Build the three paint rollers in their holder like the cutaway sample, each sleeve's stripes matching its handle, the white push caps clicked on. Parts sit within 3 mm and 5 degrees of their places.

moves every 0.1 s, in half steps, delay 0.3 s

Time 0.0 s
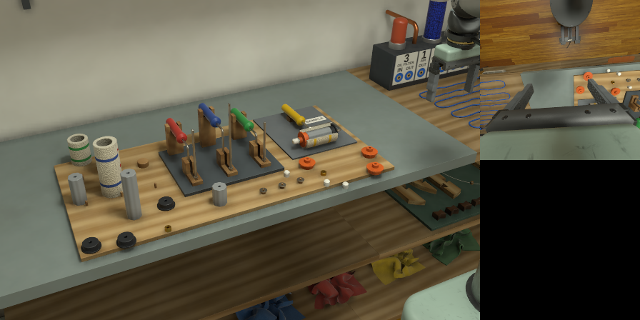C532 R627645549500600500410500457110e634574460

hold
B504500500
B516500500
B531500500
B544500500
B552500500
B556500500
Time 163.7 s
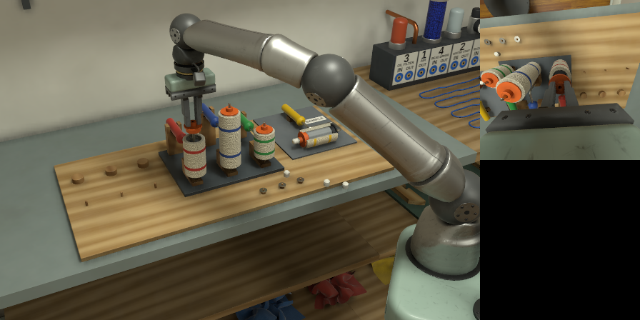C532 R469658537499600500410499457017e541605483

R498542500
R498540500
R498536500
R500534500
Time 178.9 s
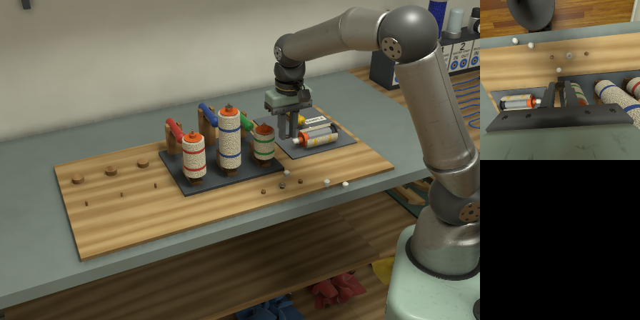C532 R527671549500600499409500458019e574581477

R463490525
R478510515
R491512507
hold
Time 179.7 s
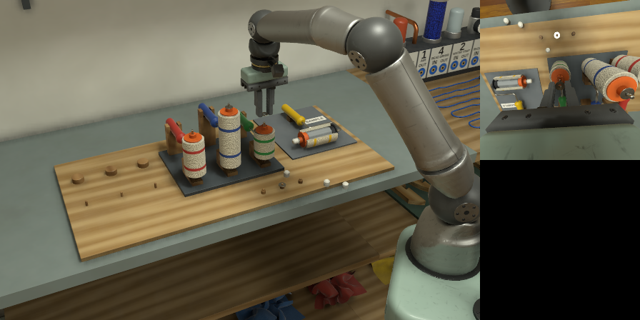C532 R514662558501600499409500458019e561588484

hold
R500504500
R500508498
R500510498
R500512500
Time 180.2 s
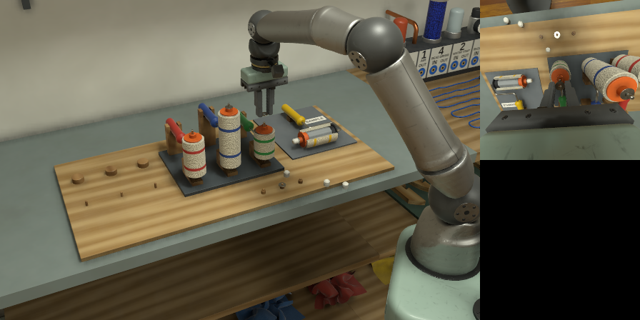C532 R514662558501600500409501458019e561588483

R500512500
R500512500
R500510500
R500510500
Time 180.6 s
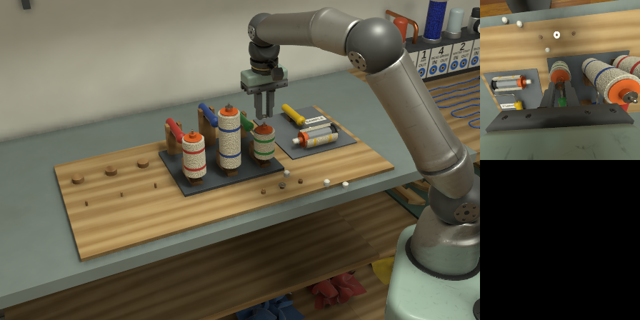C532 R513664558501600500409501458019e561588483

R500512500
R500512500
R500510500
R500510500
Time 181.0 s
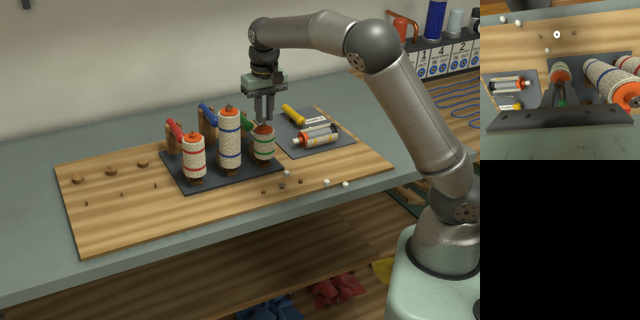C532 R514667558501600500409501458019e560589483

R500512500
R500510500
hold
hold
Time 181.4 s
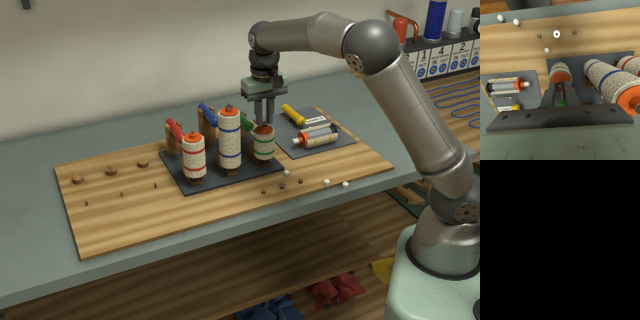C532 R514669558501600500409501458019e560589484

R502500500
hold
R502500502
R500500502500500500515
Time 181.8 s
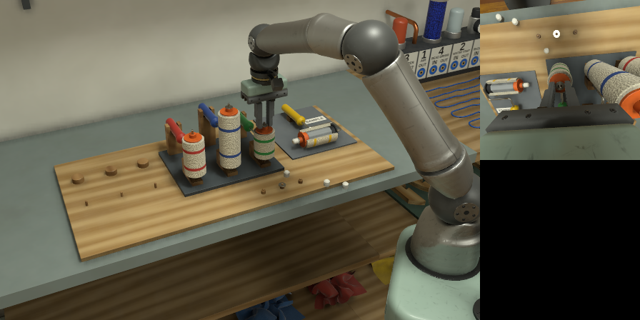C532 R514671558501600500409501458019e559589484

R500500500
hold
hold
R500498500e496502497
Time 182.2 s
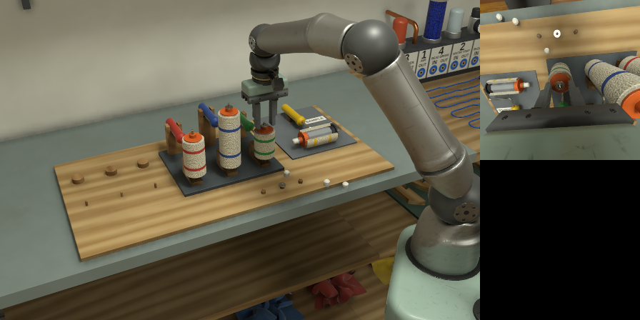C532 R514671558501600500409501458034e560589484

R500484500e499500496
R500470498e508494497
R508468487e519486489
R514482472
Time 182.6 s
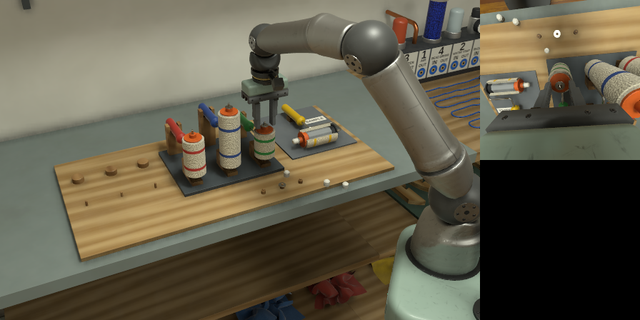C532 R514670558501600500409501458034e559589483

R524514450
R532544435
R535566431
R532578435
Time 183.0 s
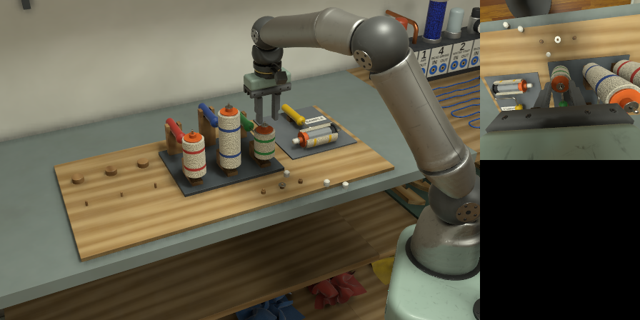C532 R516665554501600500409501458034e563587481

R525586446498498500500
R519588459
R513570476500500500500
R507546489e481510494
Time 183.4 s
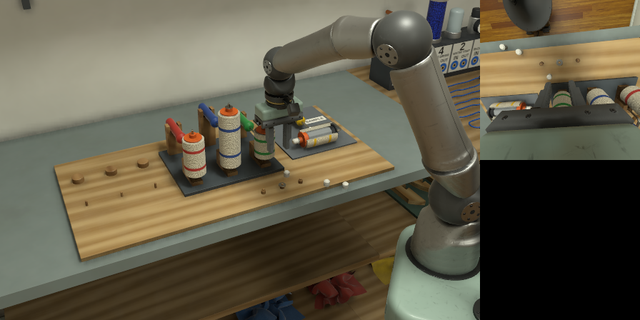C532 R523681539501600500409501458034e571582474

R504522497e485508496
hold
hold
hold
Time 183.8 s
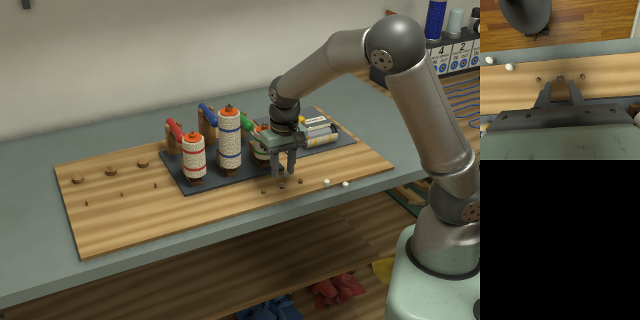C532 R525694534501600500410500457034e568584473

R498500500
R498506500
R500514500500500502500
R500524500
R500530500
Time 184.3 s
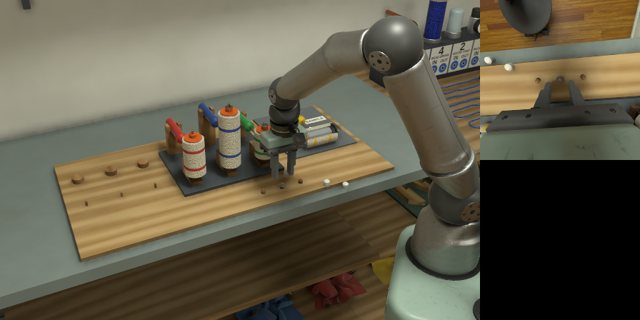C532 R525694535500600500410500457034e567584473

R498528500
R500520500
R500512500
hold
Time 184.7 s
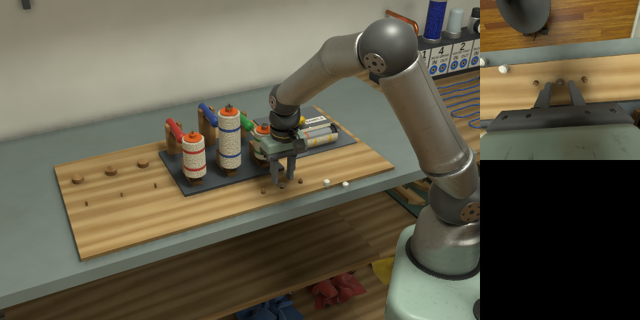C532 R525699534500600500410500457034e564586474

hold
R500500500500500500479
hold
hold
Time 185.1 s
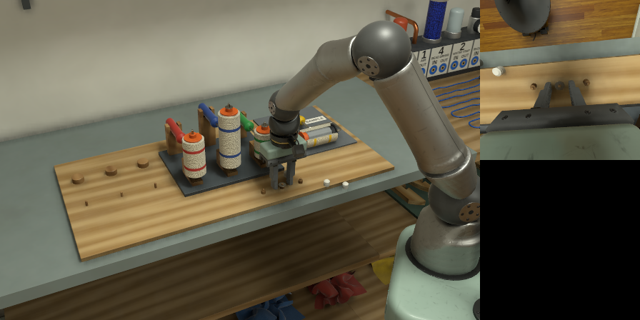C532 R525702535500600500410500457034e562587475

hold
hold
R500500500500500500492
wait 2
R500488500
R500474498
R492454489
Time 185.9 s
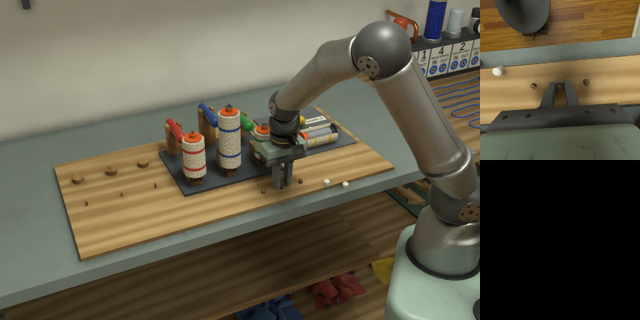C532 R525702535500600500410500457019e562587475

R483436480
R465426478
R445424481
R432428487e490506483
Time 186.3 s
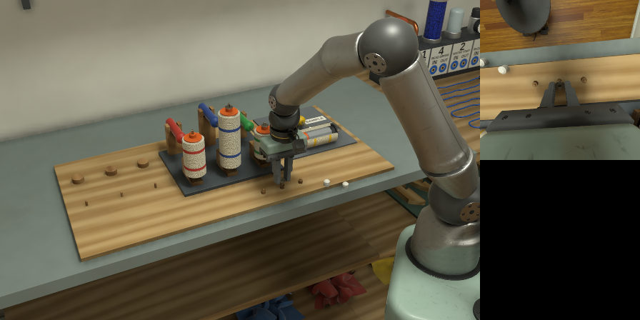C532 R524696534499600500410499457019e566585473

R426430490e476514485
R421436495
R419438501
R416442505
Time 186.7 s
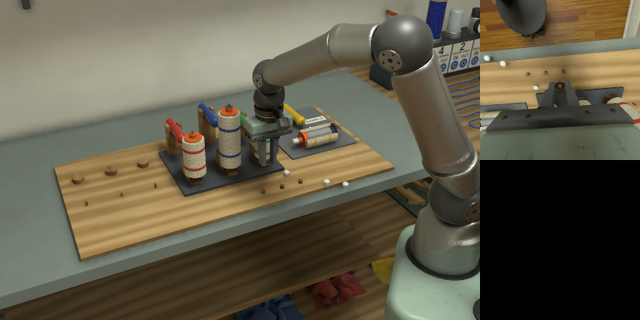C532 R513680530500600500410500457019e569583470

R414446505
R410450508
R411454512
R414464518
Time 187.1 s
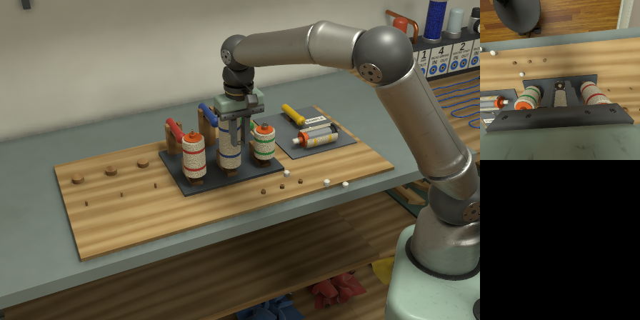C532 R495666530500600500410500457019e561588470

R422476523
R447496523
R472510520
R489508512
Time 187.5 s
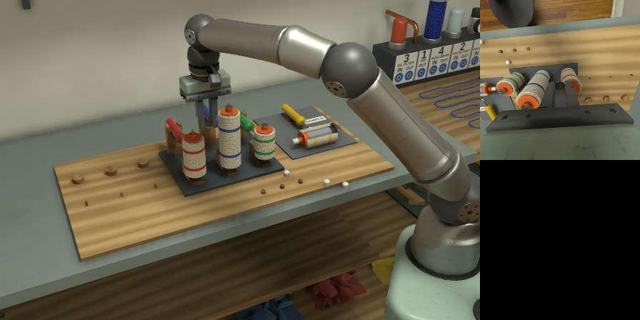C532 R476655532500600500410500457019e547598477

hold
hold
R500500500
hold
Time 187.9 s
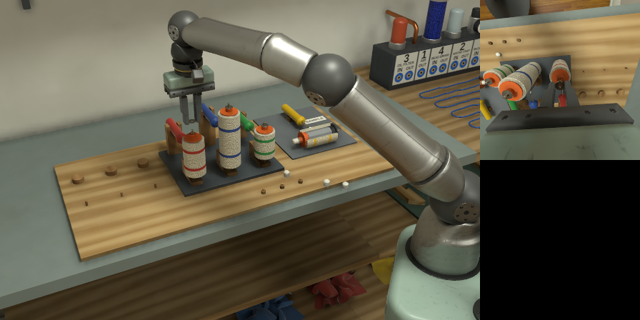C532 R468656537500600500410500457019e541605483

R498504500
R498508502
R500512502
R500512500
R500512498
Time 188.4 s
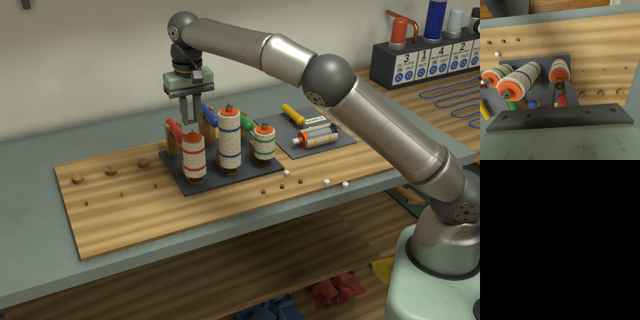C532 R468656537500600500410500457019e541605483

R500512500
R500510500e495506493
R500510500
R500512500
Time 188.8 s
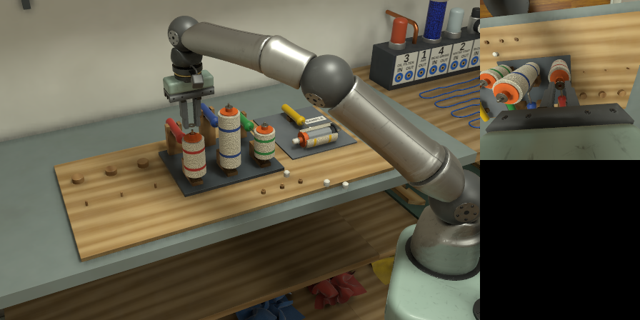C532 R468659537500600500410500457019e541605483

R500512500
R500512500
R500512500
R500512500
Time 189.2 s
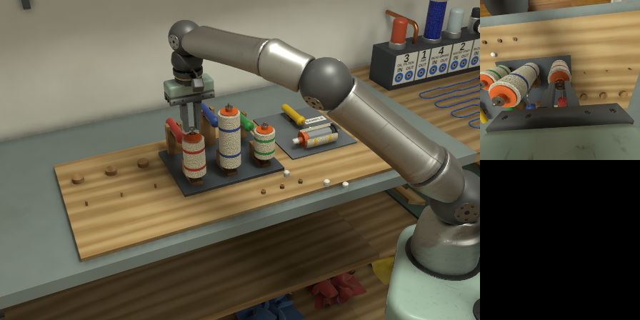C532 R468661537500600500410500457019e540606482

R500510500
hold
hold
hold
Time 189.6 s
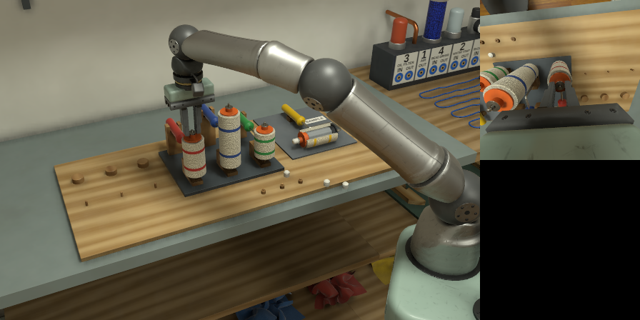C532 R468664537500600500410500457019e540607481

R502500500
R502500502
hold
R500500500500500500515
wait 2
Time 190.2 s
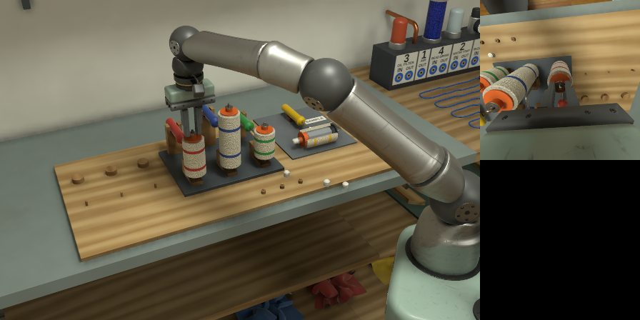C532 R469664537500600500410500457019e540606481

hold
R500498500
R500484500
R502470500
R515462488
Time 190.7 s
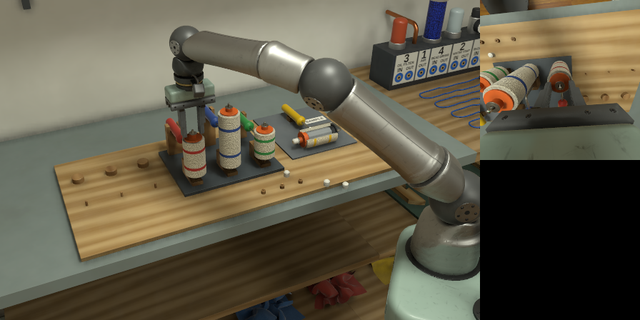C532 R469664537500600500410500457034e540606481

R531462476
R561472472
R588490476500500500497
R602504480500500498497e577436457
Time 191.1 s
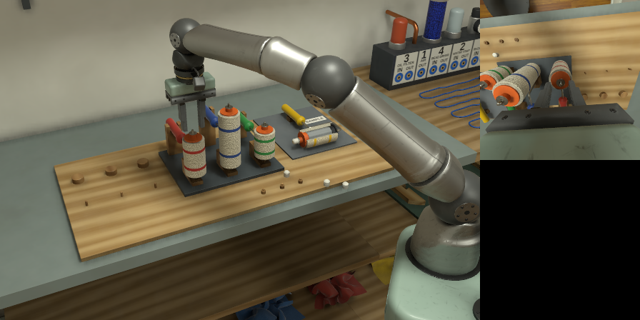C532 R470659536500600500410500457034e542604481

R605514486e578444467
R604522492e582448479
R604526496e584454491
R602530496e585460501
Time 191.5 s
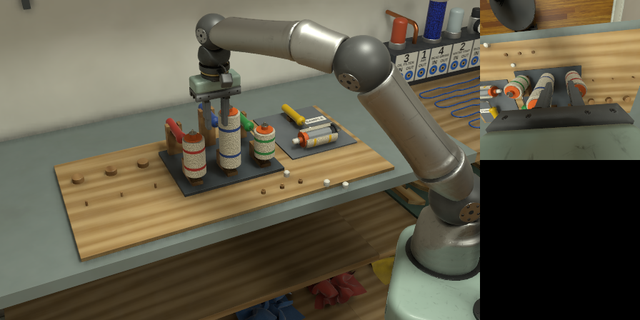C532 R487656530499600500410500457031e556591472

R601534499e584464509
R599538503e583468517
R598542505e582472525
R596546507e579478532
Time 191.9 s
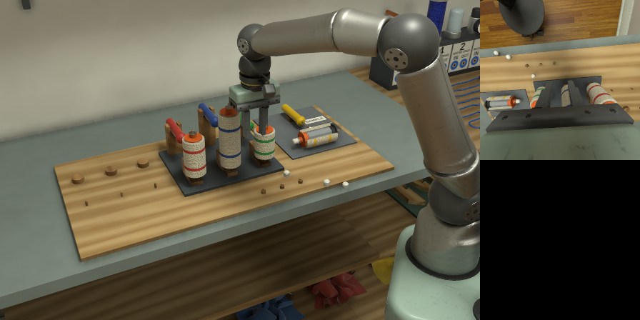C532 R510662529500600500410500457031e575581469

R592550510e573484535
R589556514e559490532
R583560519
R570566525
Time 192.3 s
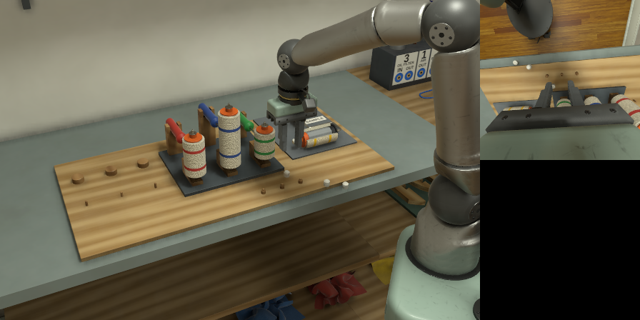C532 R532671529500600500410500457031e593574475

R556568529
R534556526
R515538520
R504520512
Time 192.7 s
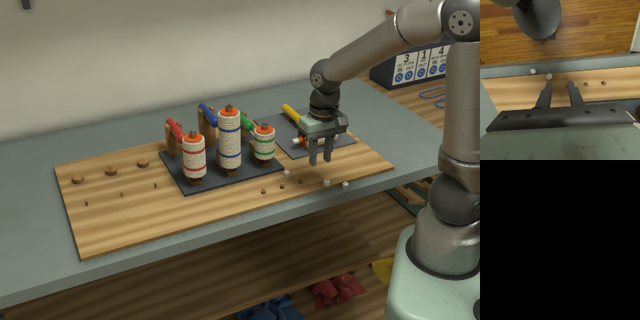C532 R550685533500600500410500457031e600573479

hold
hold
hold
hold
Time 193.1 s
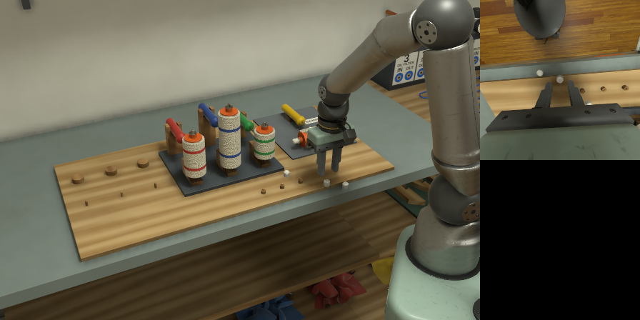C532 R554694537500600500410500457031e588576478

R500510500
R500522500
R500532500
R500536500
R500528500
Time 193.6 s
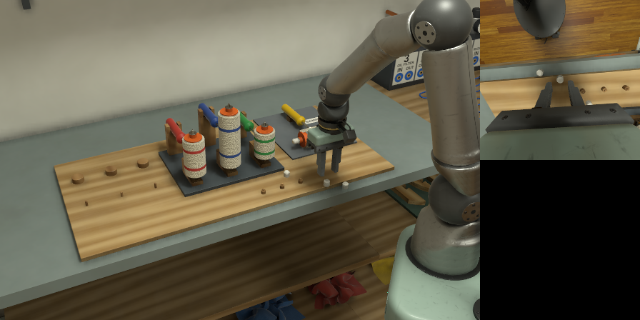C532 R554695537500600500410500457031e587576478

R500518500500500502500
R500508500
hold
hold
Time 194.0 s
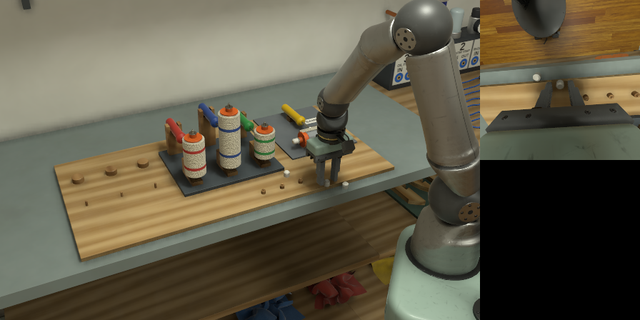C532 R554702537500600500410500457031e580578479

R500500500500500500477
hold
hold
hold
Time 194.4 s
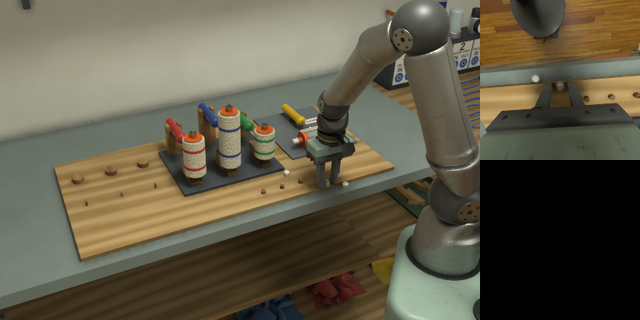C532 R554703537500600500410500457031e579579480

R500498500
R500488500
R498476500
R486462504e518494487
R469450510
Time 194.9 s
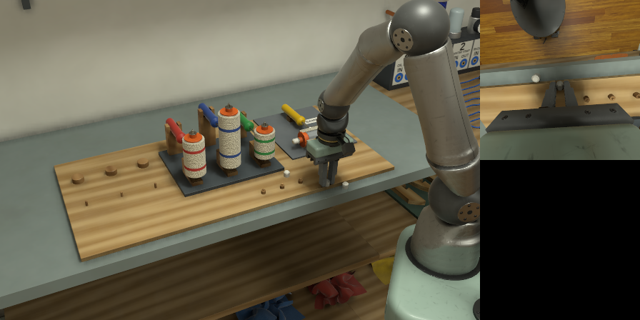C532 R554703537500600500410500457015e579579480

R451438513
R437430514
R429426516
R427428514
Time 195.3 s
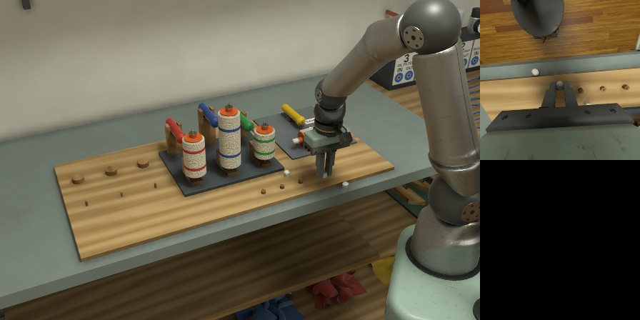C532 R551695538500600500410500457015e583577477

R427428514
R427428512
R427430510500500500500
R424430508e453520494
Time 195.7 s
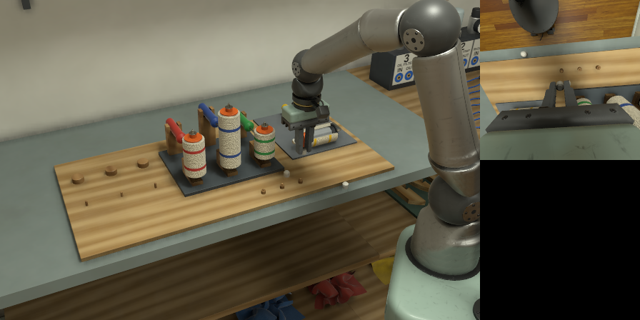C532 R536678542500600500410500457015e582578476

R424432508
R424432508
R422432508
R420436509
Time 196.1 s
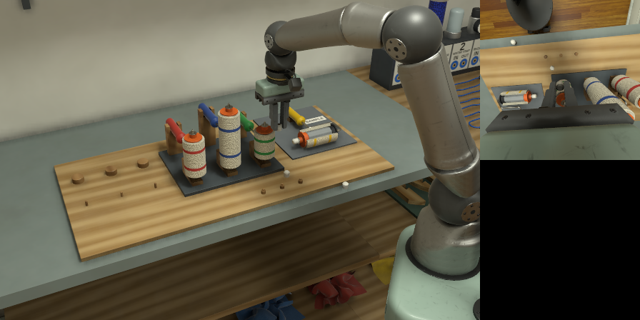C532 R520662544500600500410500457015e573581475

R422446508
R430456505
R448480503
R468502502
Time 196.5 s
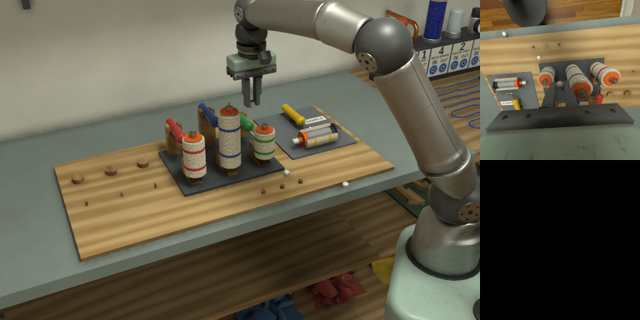C532 R503647546500600500410500457015e562587478

R486506502
hold
hold
R500502500
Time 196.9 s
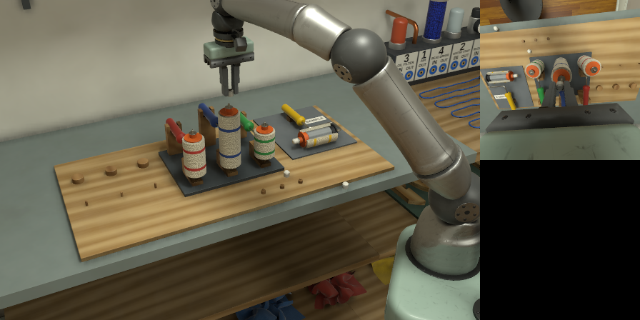C532 R492642547500600500410500457015e554593482

hold
hold
R500502500
R500506500
R498510500
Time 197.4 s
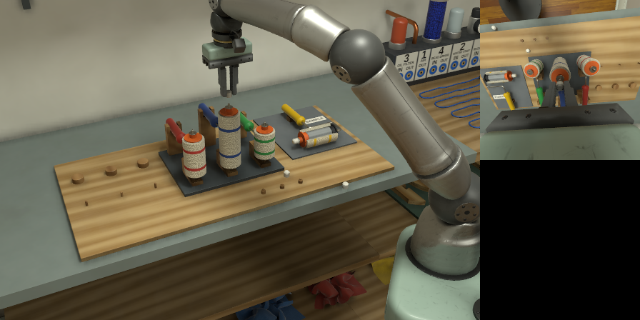C532 R491643547500600500410500457015e554593483

R500510500
R500512500
R500512500
R500512500
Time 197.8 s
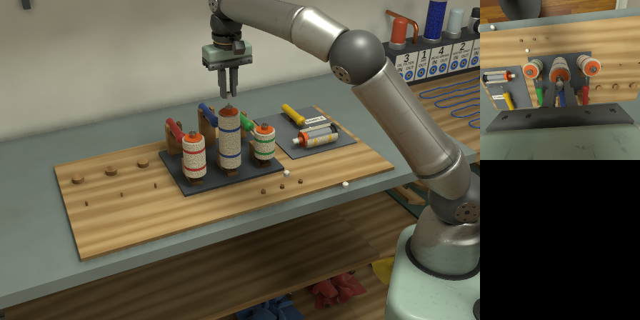C532 R491644547500600500410500457015e554593482

R500510500
R500510500
R500512500
R502512502
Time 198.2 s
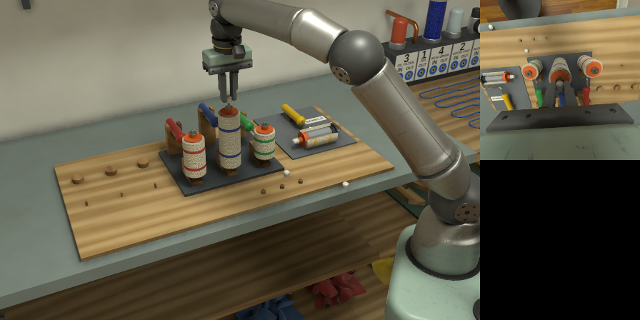C532 R491647547500600500410500457015e553593482

R500510502
hold
hold
R500500502500500500510
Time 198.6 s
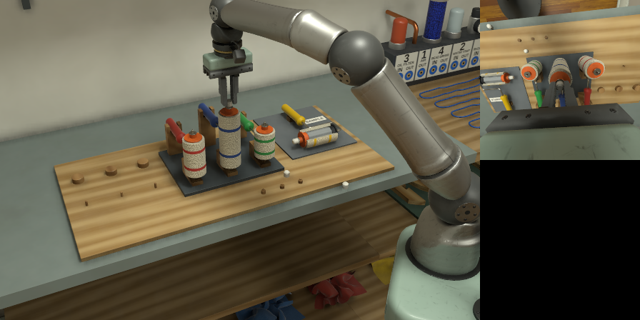C532 R491649548500600500410500457015e553593482

R500500500500500500508e495504495
hold
hold
hold
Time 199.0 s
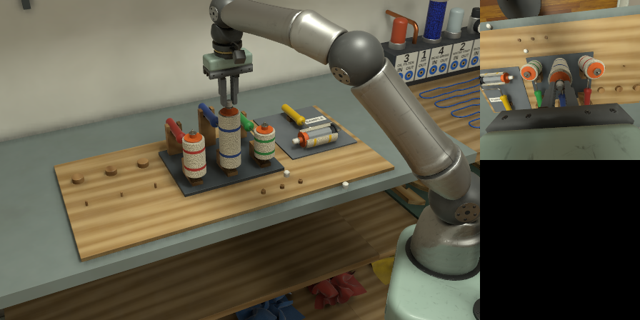C532 R491649548500600500410500457025e553594482

R500488502
R500476502
R502480500
hold
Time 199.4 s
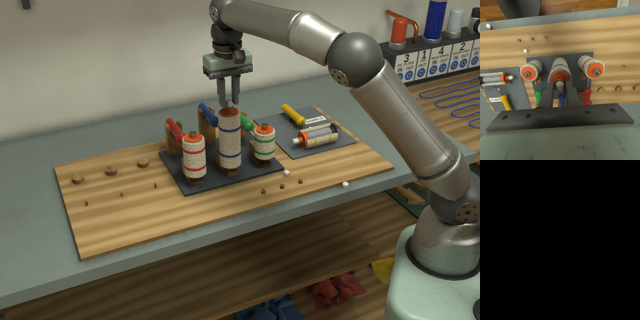C532 R491649547500600500410500457023e553594481

hold
R500500500500500500477
hold
hold
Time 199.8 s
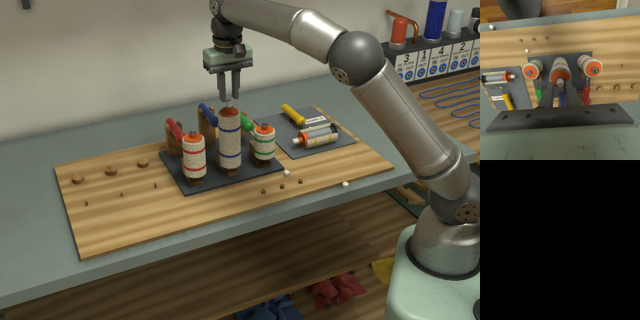C532 R491646548500600500410500457023e553594482

hold
hold
R500504500
R500508500
R498512500
